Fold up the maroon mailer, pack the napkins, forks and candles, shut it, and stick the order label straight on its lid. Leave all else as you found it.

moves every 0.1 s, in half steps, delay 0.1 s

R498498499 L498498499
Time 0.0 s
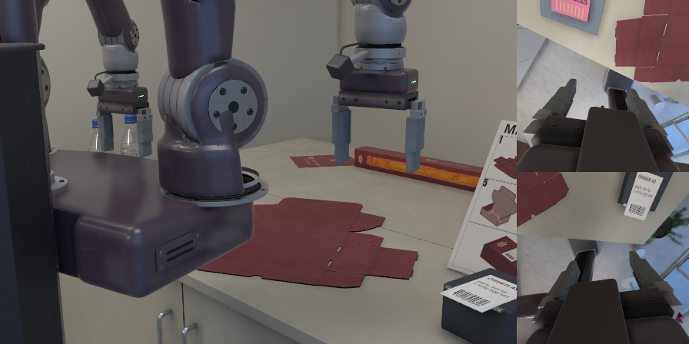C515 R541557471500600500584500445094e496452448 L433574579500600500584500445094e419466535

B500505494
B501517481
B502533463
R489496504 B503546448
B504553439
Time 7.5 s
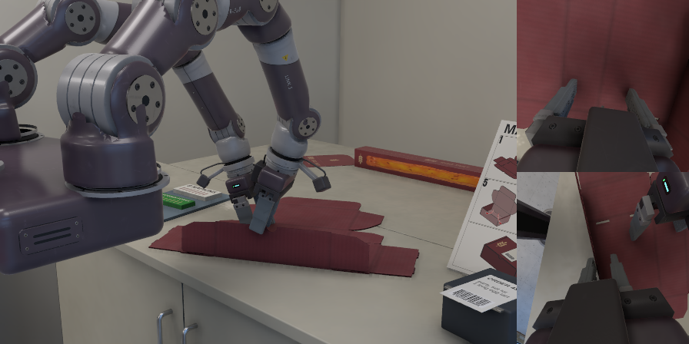C515 R502609557466593517535496593029e496501513 L502621589531595489466500406092e450513569

R512524535
R507524525
R505516515
hold
R501504503
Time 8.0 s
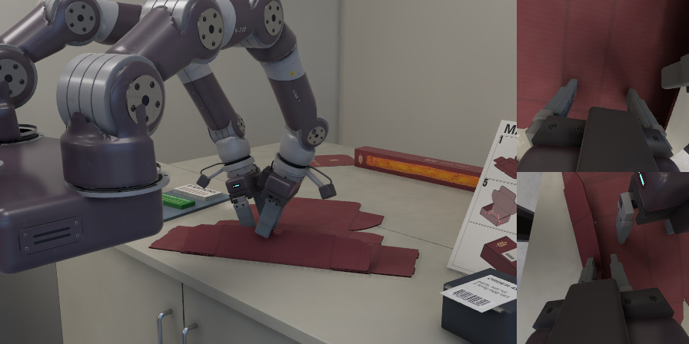C515 R504613562466593518535495593029e497507515 L502621589531595489466500406092e450513569

hold
R500502500
R497492492501500498500
R494480482498500495500
R488470465495500485500
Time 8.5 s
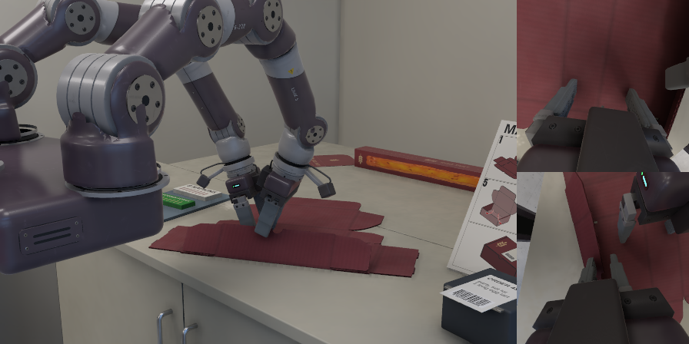C515 R504612561467593518535495593029e496506515 L502621589531595489466500406092e450513569

R483462452492500477500 L500518496
R480452449484500470500 L499500497
R487446452479506467517 L501476498
R515458463481542479500 L502440501
R542478467486582492500 L497410497500494500460
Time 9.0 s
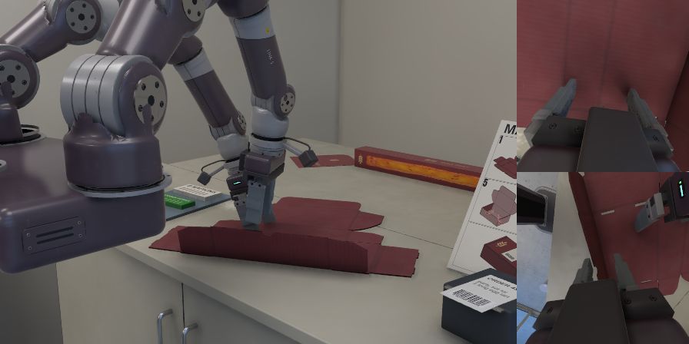C515 R502600549491599507546498589045e486486509 L502616589531595489466500406094e449508568

R558490470490602498500 L482412486493460512460
R563492472490606498500 L471428477484422524465
R564492475491606496500 L461448469482400527500
R563494474491606496500 L457462463485396526500
R559496472493606497500 L457476458489394521500
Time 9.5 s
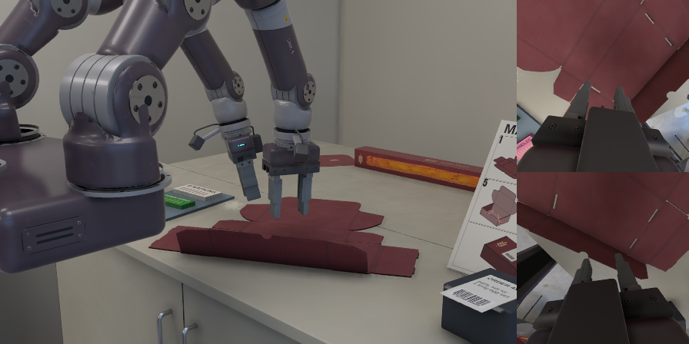C515 R518598542498600503599502513045e492485505 L495599583520598495532489406045e446489561

R560498470493606497500 L457484457492392520500
R553500472494606500500 L456492454492394518500
R547502474498606499500 L455496451494394519500
R543504474498606499500 L453498452495394517500
R543506474500606500500 L450500453496394516500
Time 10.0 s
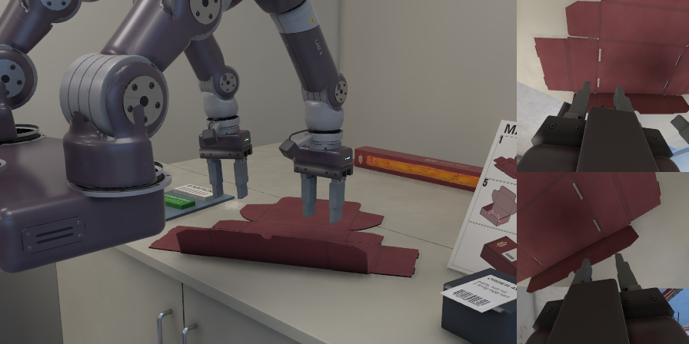C515 R532598535499600500566500425045e500488502 L483597571505600501597496475045e445482553

R541506474500606500500 L447502455495392511500
R542508472500606500500 L446504458498392506500
R542506472500606500500 L444508462500392500500
R539506475498600499500 L443510466500392500500
R522504483499564497500 L443510466500392500500
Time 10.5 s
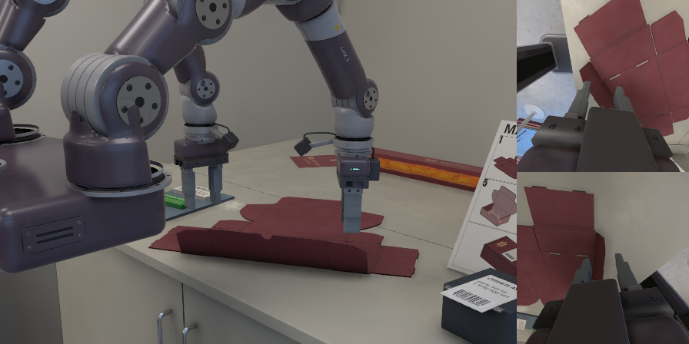C515 R543600528499600500476500403045e507492498 L469599561500600501573500568045e442478548

R507500494501524498500 L448508470500400500500
L465504481500436500500
R497498501
L496500498
hold
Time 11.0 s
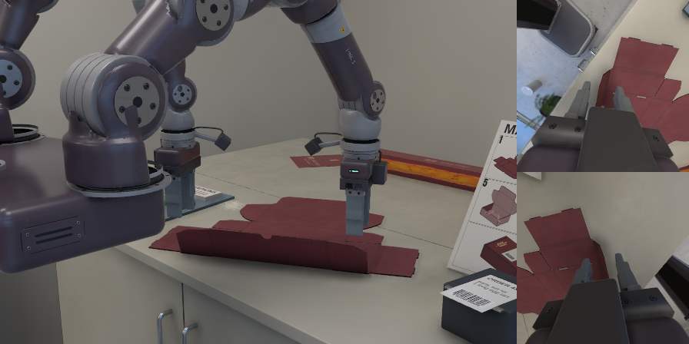C515 R545601527500600500466500406045e507492497 L462600557500600500534500594045e440477547

L498500499500500500500
hold
R496496498
R494496498
hold
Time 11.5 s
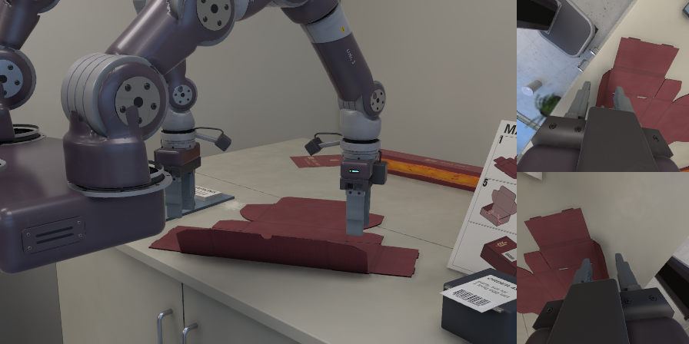C515 R544600527500600501466500406045e507491497 L462600557500600500534500594045e440477547

hold
hold
R501528503500498500500 L500526496500498500500
R505556504498496499490 L501554492500496500490
R505562504 L502558494
R504548506501498498475 L501544503500500500485
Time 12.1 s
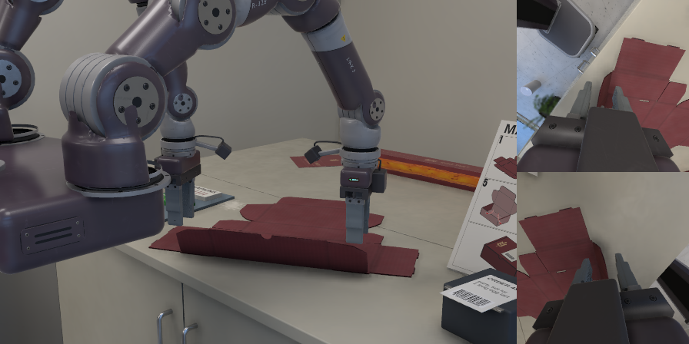C515 R545608528500600499468499405035e509499500 L462607556499600500532500595035e446484549

R504528521 L504528521
R507512535500500500480 L509514536501500498480
R507502531 L507504531
R500506511500500500500
hold
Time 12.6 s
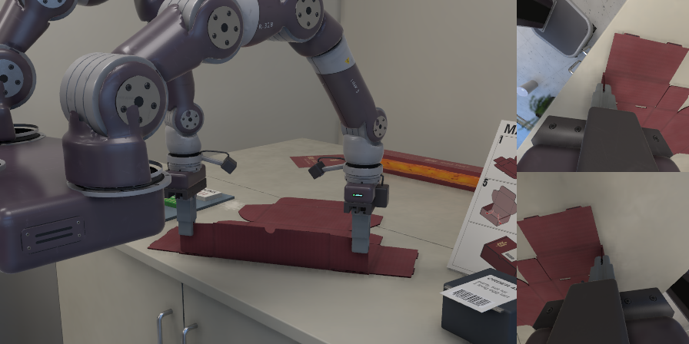C515 R547613534500600499468499405002e510505503 L464612562500600500533500595002e447488553

R498506499 L499504502500502500500
R496506500500490500500 L500504511500518500500
R488506502500476500500 L501504524500540500500
R477506503500456500500 L504504538500568500500
R468506504500442500500 L509504542500588500500
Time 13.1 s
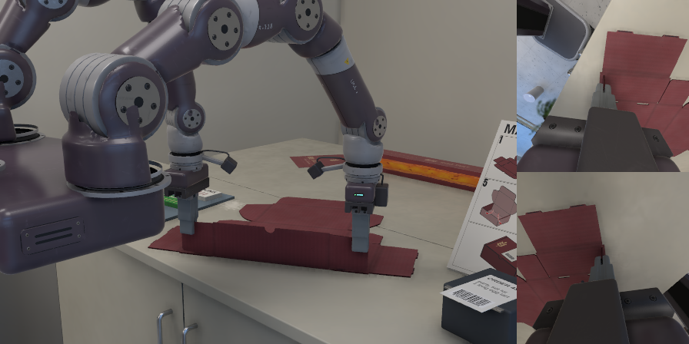C515 R546613534500600500480500402002e509504504 L465612565500600500551500586002e446489556

R467506506500444500500 L513504536501582498500
R470504505500452500500 L515504526501568498500
R474504506500458500500 L516504519500560500500
R474504506502460501500 L517504516500560500500
R472504506502460501500 L519504512503560499500
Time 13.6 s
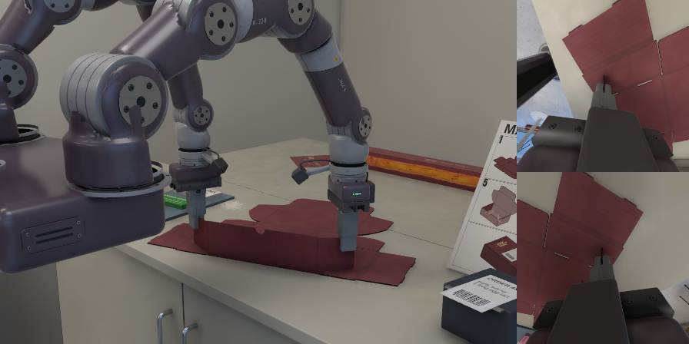C515 R540613537500600499526499403002e506503506 L469612573500600499594501535002e446491559

R470504505502460501500 L520504508503558499500
R468504504500460500500 L521504507503558499500
R467504506500460500500 L521502507503560499500
R465502505502460501500 L521502502503560499500
R464502503501460503500 L519502497503558499500
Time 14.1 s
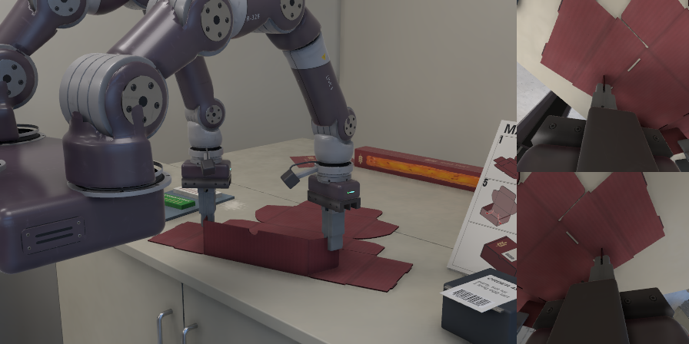C515 R534613539501600500559499419002e502500507 L475612575500600499598500481002e449493559

R465502501499460502500 L518502492501558498500
R463502500500460500500 L519502491503560499500
R463502500503460499500 L518502488503560497500
R461502499504460500500 L515502485505558493500
R460502498505460498500 L513502484507558494500
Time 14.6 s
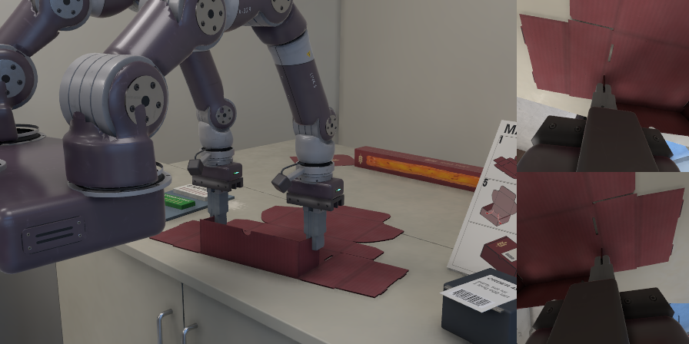C515 R525613540501600501585500447002e498498509 L480612573500600500574500433002e451494557

R457504495505458498500 L512502481508562492500
R447504493510448497500 L511504474505578487500
R433504490514438497500 L506504466504596484500
R432504487515434500500e482484497 L499504461502598484500
R437506485514436502500e485492489 L493504460501592483500e492502494
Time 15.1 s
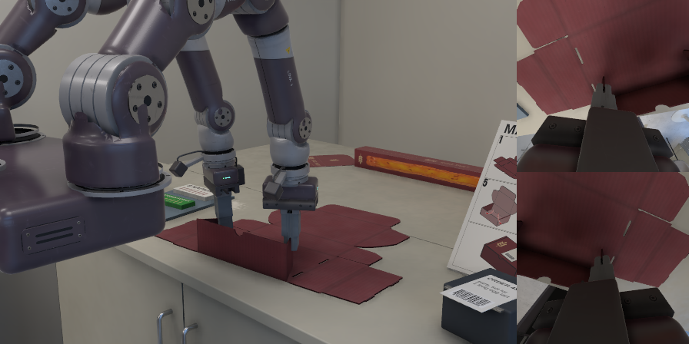C515 R512613539502599510600499492002e492492508 L483612566509600501512500401002e450492552

R451506487510446502500 L490506468498576488500
R464508487505458504500 L489506478498556495500
R475508492500468504500 L490506487496540498500
R482508492500478504500 L490506492496526498500
R491506496501488503500 L493506497497514497500
